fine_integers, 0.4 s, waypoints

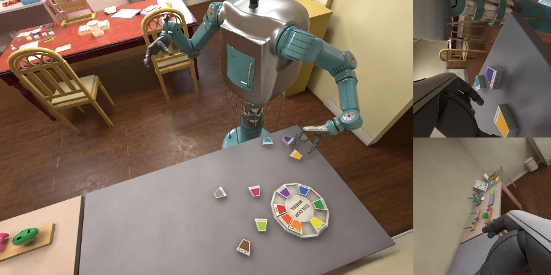R 465 -175 406, 32 94 -14, 92 -34 -20, 96, tips 15 -12 123, 21 106 124, 4 106 125. L 130 439 61, 64 12 -76, -18 98 0, 40, tips 15 -9 124, 15 -84 126, 7 -44 75. Base. Camera 733 652 867, -29 -54 -79, -80 59 -11
46481,-17451,40631,-16297,-9349,-12318,9600,1502,-1202,12307,2122,10562,12425,404,10632,12533,12995,43857,6054,-2143,24289,810,3952,1515,-928,12447,1478,-8406,12577,651,-4355,7454,0,0,0

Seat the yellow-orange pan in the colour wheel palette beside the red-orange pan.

46478,-17456,40635,-16297,-9348,-12319,9600,1500,-1198,12309,2123,10560,12426,403,10630,12534,15337,44255,2586,-1934,24464,748,3922,1515,-1128,12447,1478,-8306,12577,654,-4358,7379,7,2,1
